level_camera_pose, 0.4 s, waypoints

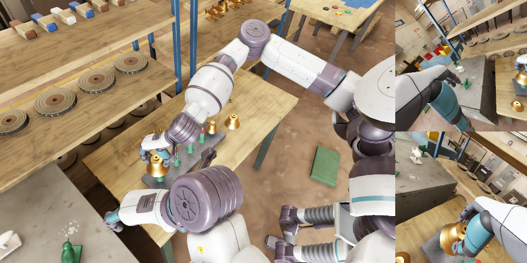R -141 811 518, 0 100 0, -93 0 36, 53, tips 22 20 153, 34 92 155, 9 94 155. L -91 555 187, 0 100 1, 99 0 -10, 119, tips 21 14 152, 30 -130 154, 6 -130 154. Base. Camera 992, 2 77 64, 100 -3 0
R465703380500600500407500536053t500500500i500500500m500500500 L477639297500600501599500490119t500500500i500500500m500500500 B500500500

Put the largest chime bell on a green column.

R465703379500600500407500536039t501518498i499492499m500491498
